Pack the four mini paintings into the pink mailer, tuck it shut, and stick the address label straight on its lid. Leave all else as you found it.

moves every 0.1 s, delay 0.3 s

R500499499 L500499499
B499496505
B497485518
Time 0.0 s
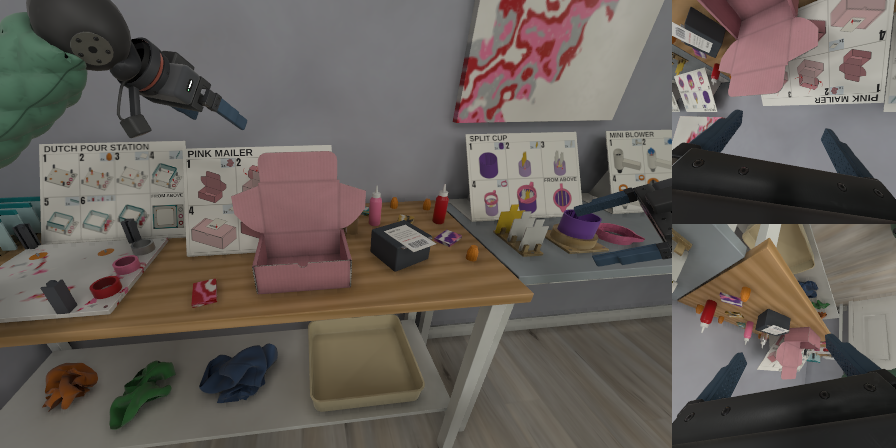C528 R610564359431559543471532410110e671624254 L443519390532556577410491543110e327561319

B495471535
B493459549
B492449561
R502499498 B491445565
B491443568
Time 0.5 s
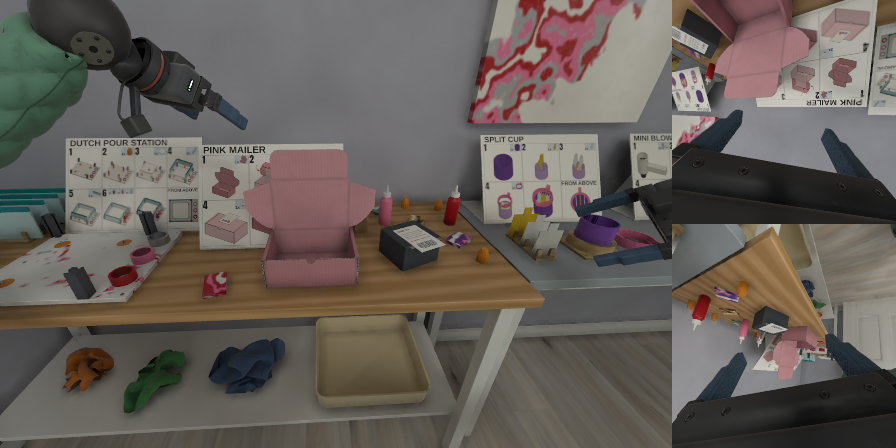C529 R610564359432559543471532410110e671624251 L443519389532556576410492543110e329561323

B492447563
B493456552
B494469537
B496483521
hold
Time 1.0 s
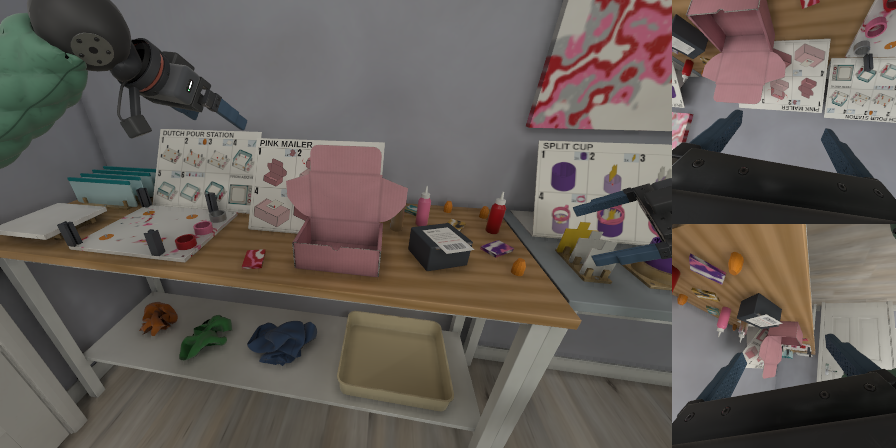C528 R609564360431559543471532410110e669624253 L442518390532556577410491543110e327561324

L497499499
hold
hold
B500500500
Re504494497
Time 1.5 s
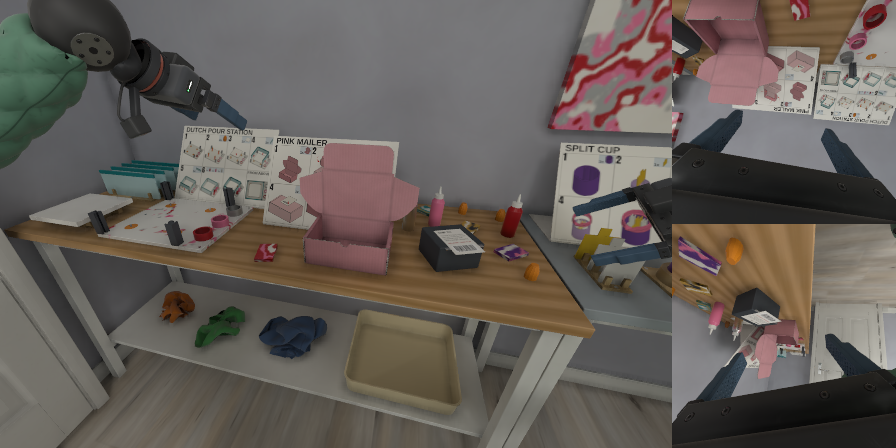C528 R609564360432559542471532410110e671624255 L443519390532556576410491543110e328561319

Re514483487
Re519475481
Re519472481
R500498499e517472482
Re516471483
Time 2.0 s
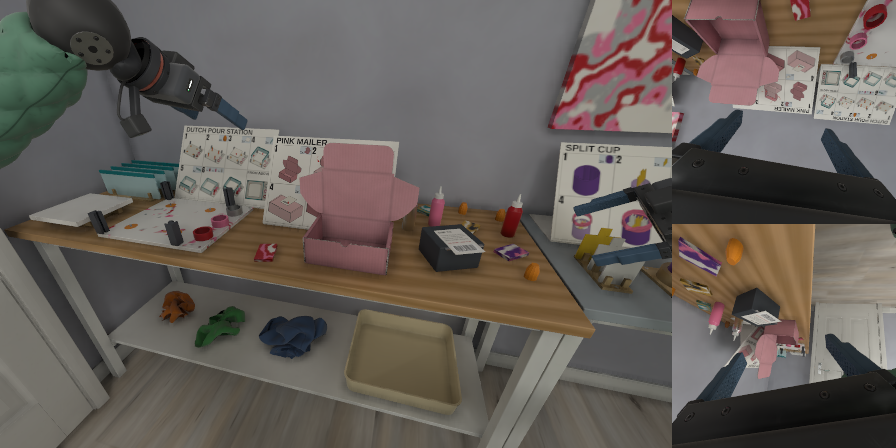C528 R609564359432559542471532410110e673620251 L443518389532556577410491543110e327561319

Re514472484
Re512473486
Re511472488
Re510474489
Re509474489
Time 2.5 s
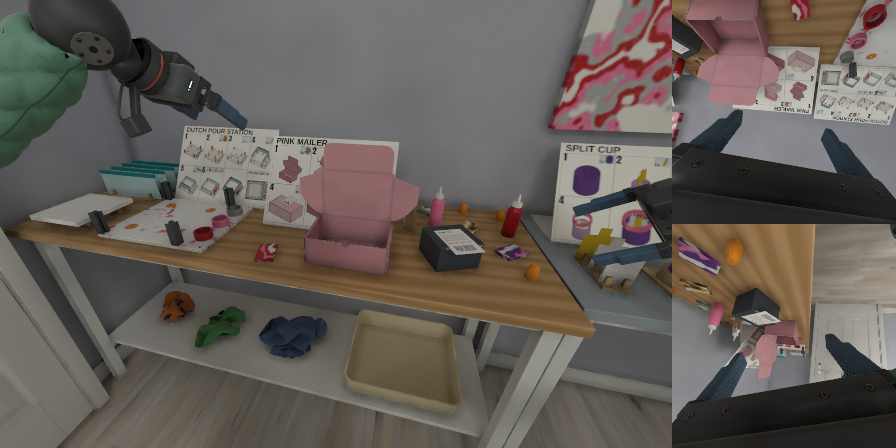C528 R609564360432559542471532410110e683604241 L443519390532556577410491543110e327561319

Re507476491
Re506477492
Re505479494
Re504481496
Re504481495
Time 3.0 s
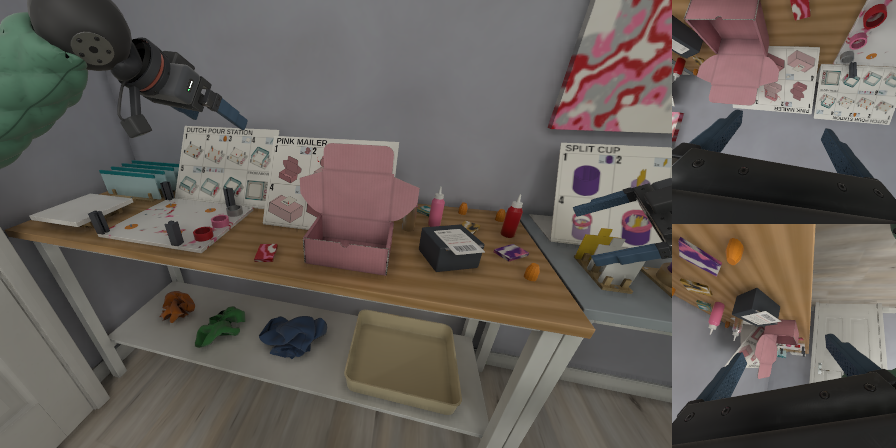C528 R609564360431559542471532410110e689589232 L443519390532556577410491543110e327561320

Re503482497
Re502485498
Re502485498
Re502484498
Re501487500
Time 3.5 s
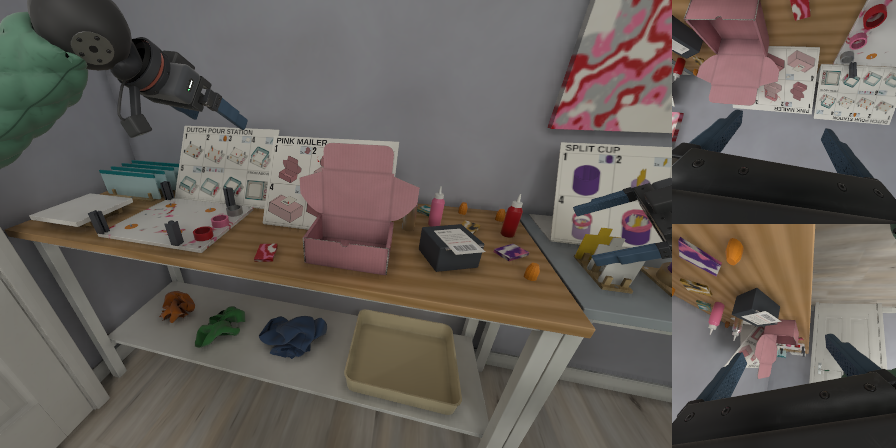C528 R609564360432559543471532410110e692577228 L443518390532556577410491543110e327561320

Re501488500
Re501488500
Re501488500
Re500488502
Re501488500
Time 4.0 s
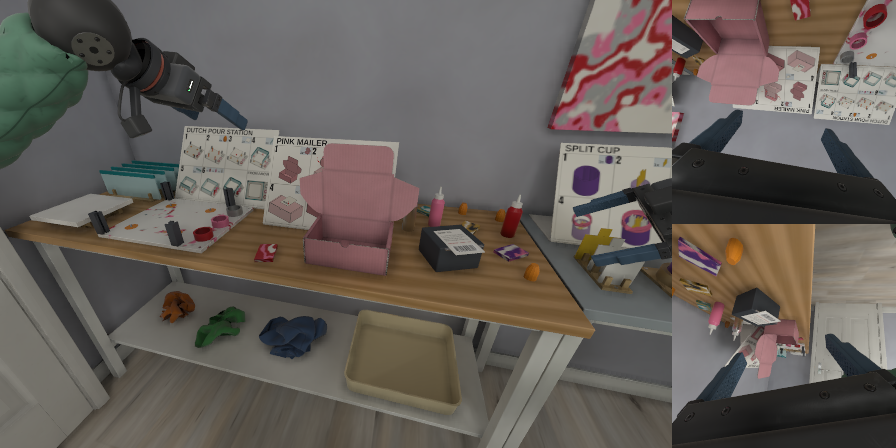C528 R609564360431559543471532410110e693568225 L443519390532556577410491543110e327561320

Re500489502
Re501491501
Re500489502 Le501501503
Re499490501
Re499489502
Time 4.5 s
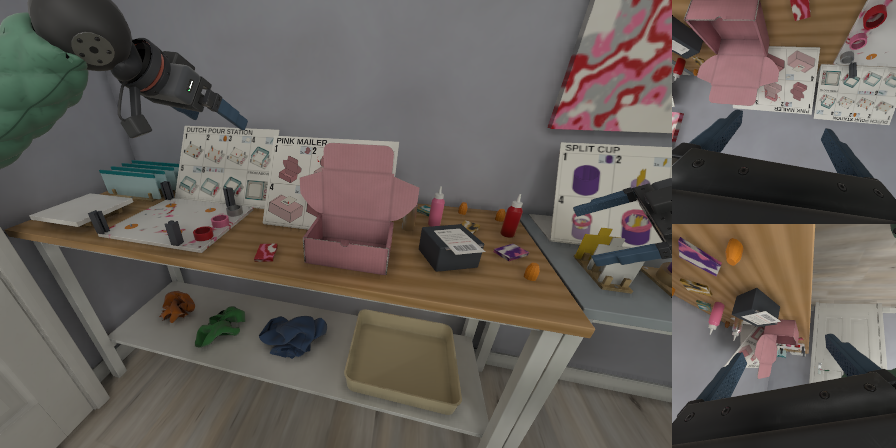C528 R609564360431559543471532410110e693562223 L443519390532556577410491543110e327561320

Re499488503
Re500491501
Re499490503
Re499488503
hold
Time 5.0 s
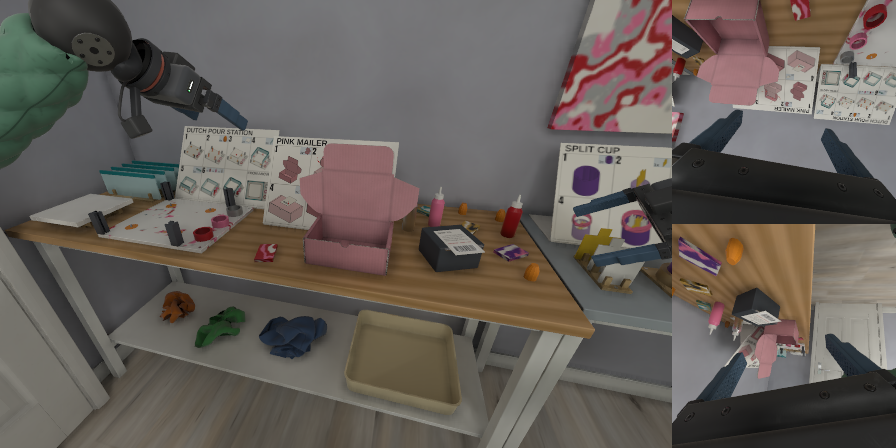C528 R609564360431559543471532410110e693556221 L443519390532556577410491543110e327561319

Re499489503
hold
hold
hold
hold
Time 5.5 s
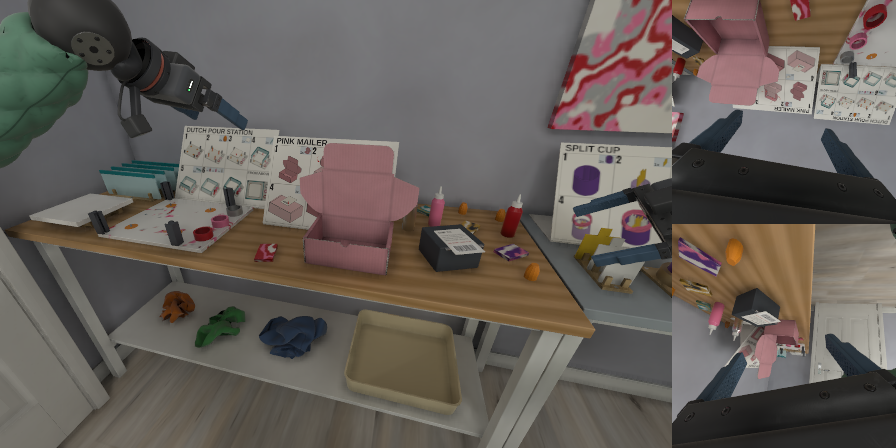C528 R609564360431559543471532410110e693550220 L443519390532556576410491543110e327561320

R502503508503497496492 L501512503499499500471
R504507517507494492500 L502526508496497500500
R504509521511490487500 L502541514492494500500
R506508521515487483500 L503551516488491500500
R506508520516485481500 L504557516486489500500
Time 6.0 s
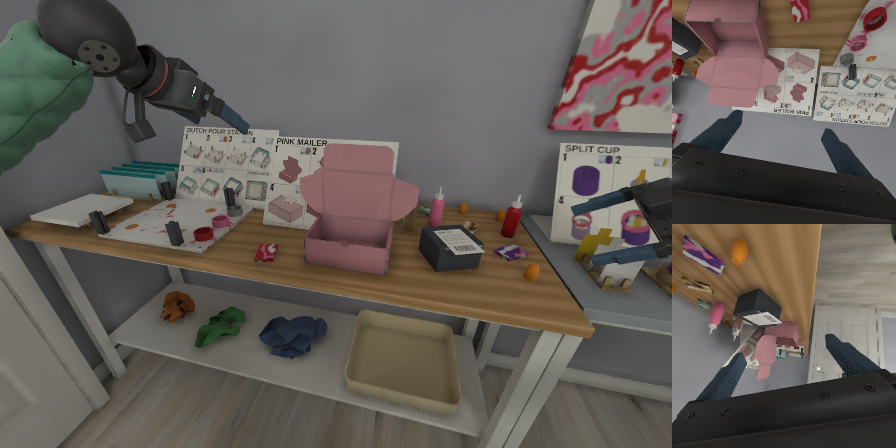C528 R610565362432560542476536410108e693549221 L443522391531557576410492542110e327561320

R506507519516484480500 L504556516485488500500
R505506520515483480500e496492526 L504557516486487501500
R506506520514484481500e496493524 L504555516487487501500
R505507519514483480500 L504556517487487501500
R506508519513482480500 L504555516487487502500
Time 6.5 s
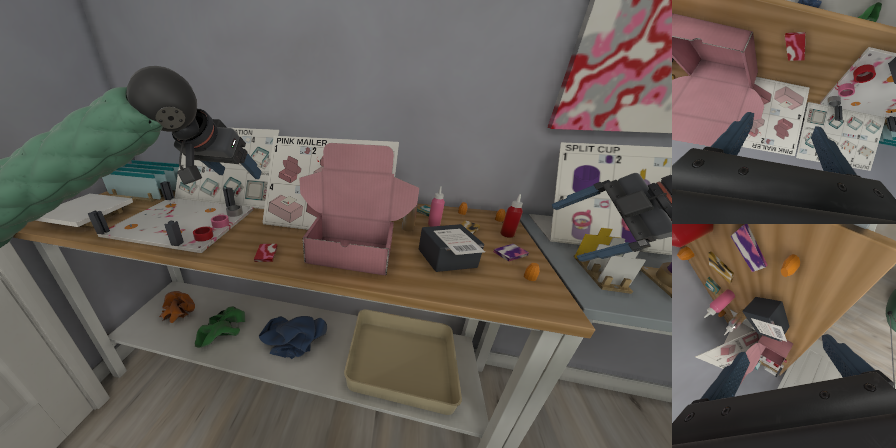C528 R613570373442569543514561422102e692548232 L445550400518574565404500526081e331568324

R505508519512482481500 L504554516488487502500
R506508519511482481500 L504553515490488502500
R505508518510481481500 L503542512494493501500
R505507519510481480500e493495526 L502530509
R505508519509480480500 L501515504
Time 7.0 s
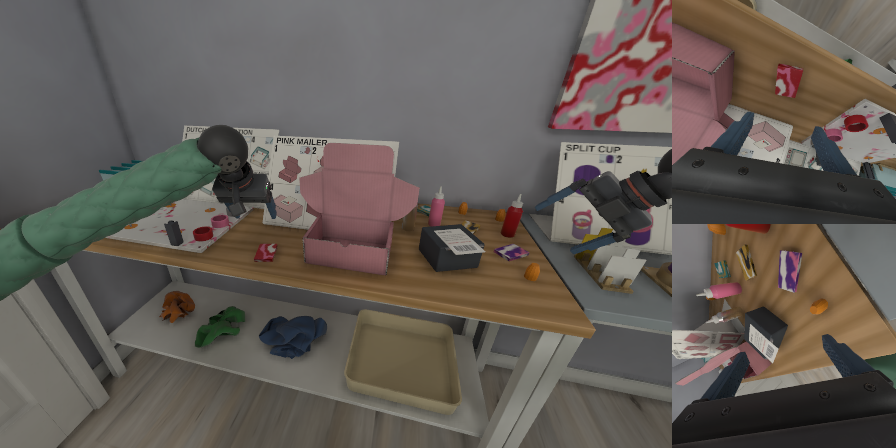C528 R616575384454577544559564450102e690546242 L447581409502588548400501502081e339578333

R505508518508480481500
R506509518508479481500
R506510519508479481500
R505510518506479481500e491496525
R505510518505479481500
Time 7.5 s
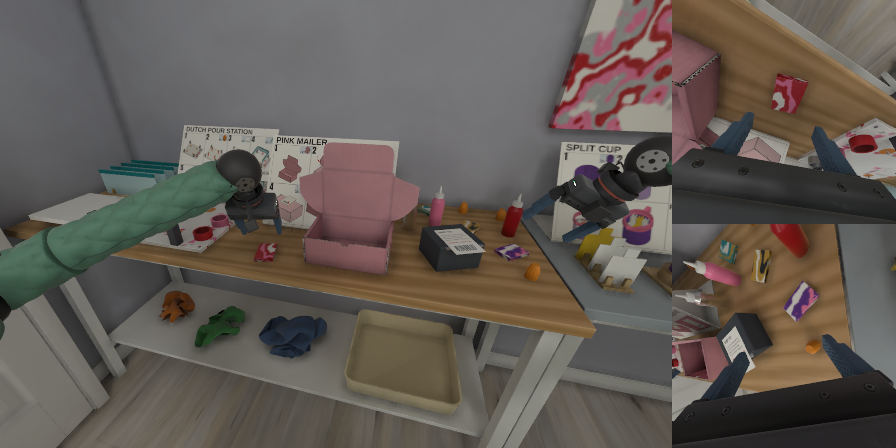C528 R620580395467584542590542488102e687544253 L448592412499589545400500498081e342583334

R505509518505479481500
R504512518504480483500
R503515518503486488500
R503517516501494494500
R502511509
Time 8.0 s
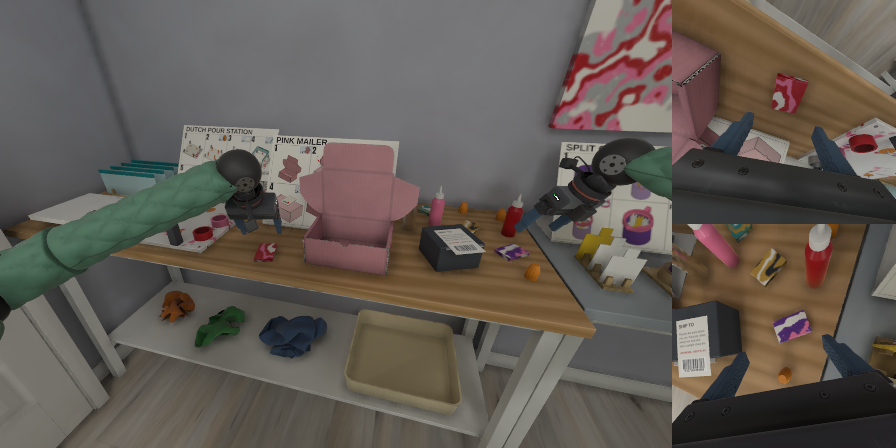C529 R623586405480589541595508529102e683543264 L448592412499589545400500498081e342583334

hold
R500498499 L500498499
hold
hold
hold
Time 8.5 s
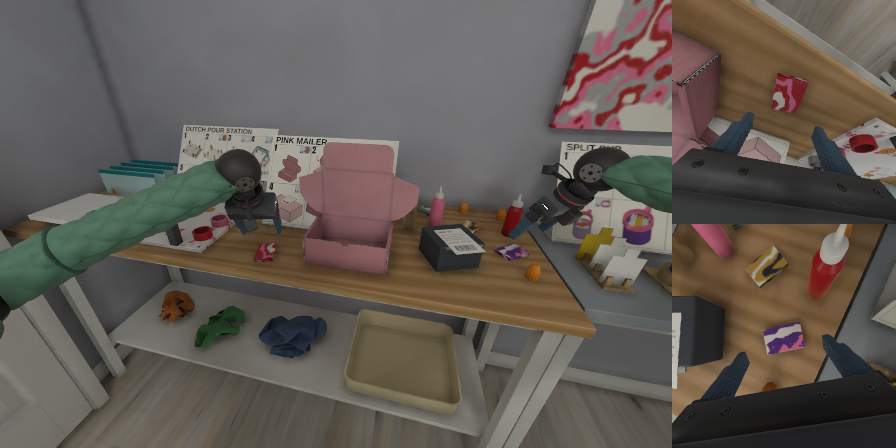C529 R623592410484590540593500538102e680544271 L448592412499589545400500498081e342583334

R500498498 L500498499
hold
hold
R500498499
L500498499
hold
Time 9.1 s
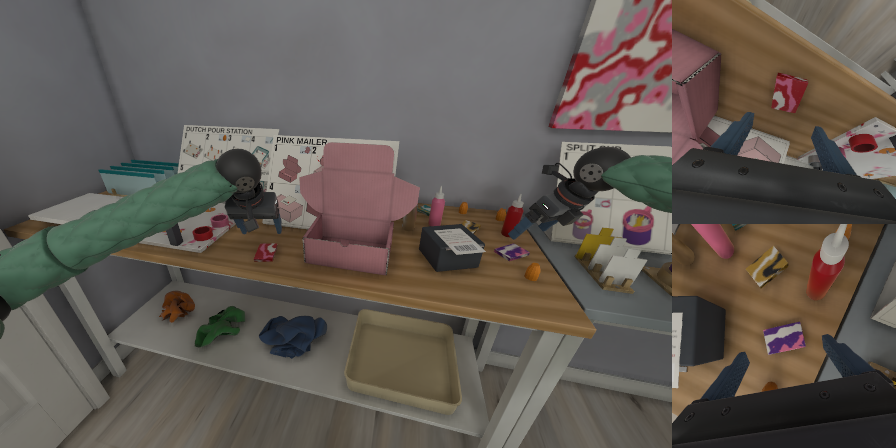C529 R623592410484590540593500538102e680544271 L448592412500589545400500498081e342583334

R499503500e497501507
R498513502e496505510
R497520505501499500500e496507510
R497524505
R497522505
R497520504
R498518503
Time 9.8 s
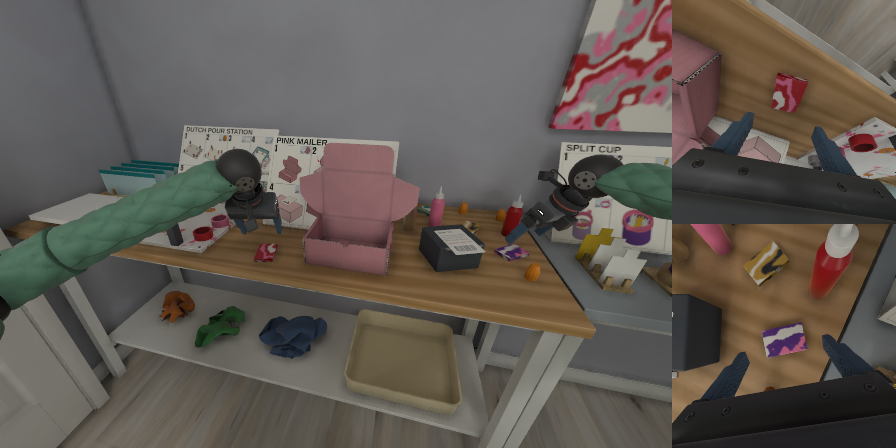C529 R623598412484590540592500538102e680545272 L448592412500589545400500498081e342583334

R498516502
R499512501
R500505501
hold
hold
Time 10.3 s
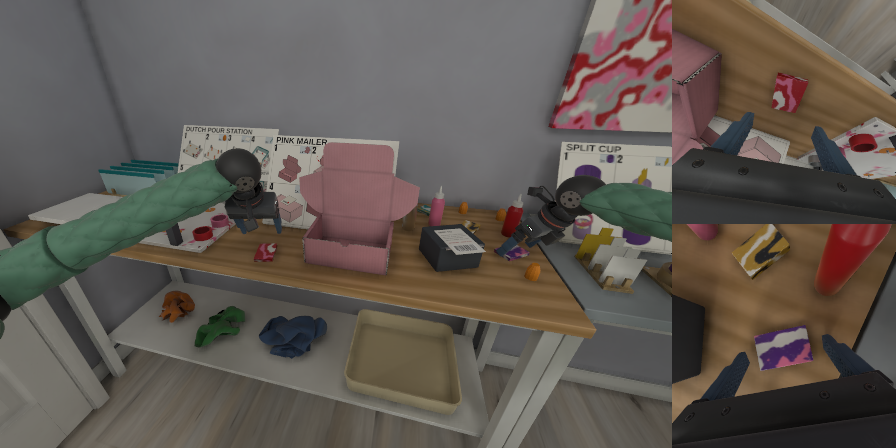C529 R621609414483590541592500538102e679550275 L448592412500589545400500498081e342583334

hold
R500498499
R500498499500500500460
R500498499500500500460
R500498499500500500460
R500498499500500500460
R500499499500500500490
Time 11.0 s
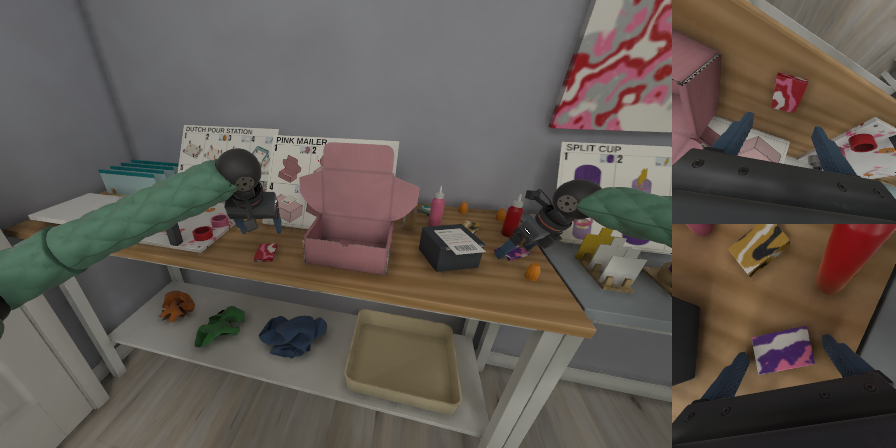C529 R621610415483590541592500538102e679551275 L448592412500589545400500498081e342583334

R500499499500500500490
R500496498500500500490 L500500499
R499485495 L500508501
R496471492500501500500e499489500 L499517504
R485460488500504500500e497483503 L499522505
R472454484499506500500e495481506 L499524505501500501500
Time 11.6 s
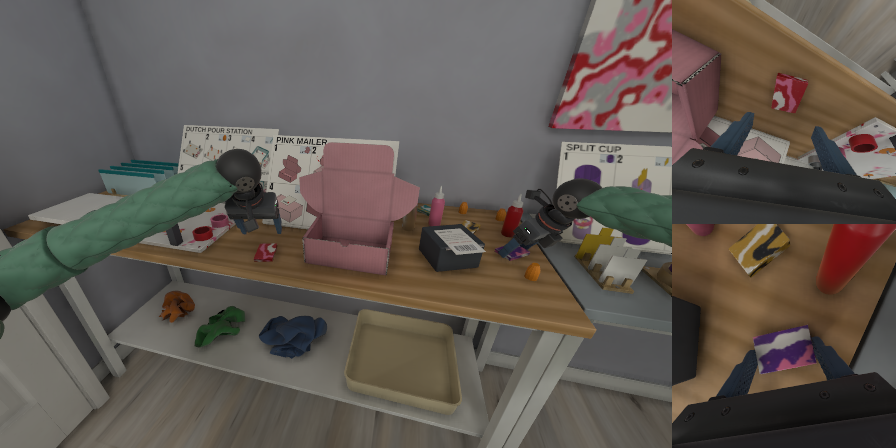C529 R621609414483590540592500538075e679551275 L448593412500589545400500498081e342583334

R460459483499508500500e492481511 L499522504
R452465484499508500500e489480516 L499519504500500500500
R448471486499508500500e486481521 L499517504
R445474487499509500500e483481525 L500515504
R443479488499509500500e480483529 L501508501
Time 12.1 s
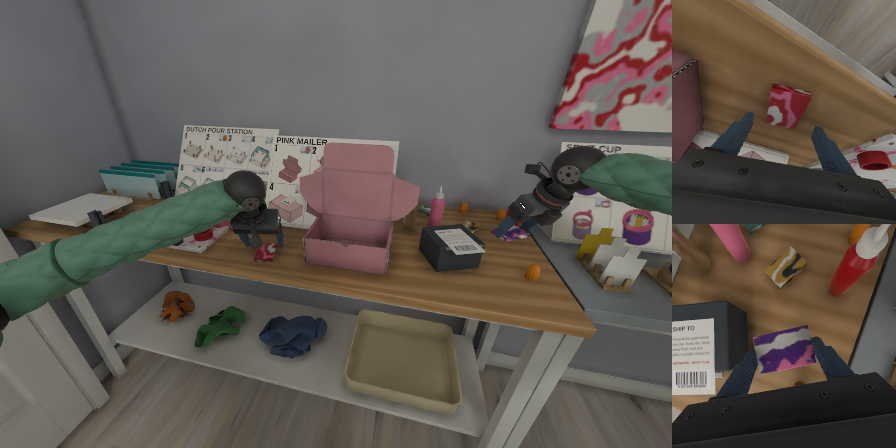C529 R608589408488590542596500529075e678541274 L448605415499589546400499498081e341587332

R442481490499508500500e477483532
R443484492500508500500e474484534 L500498499
R441485493500508500500e469482537
R440489495500508500500e466484539
R439491498500509501500e462486541
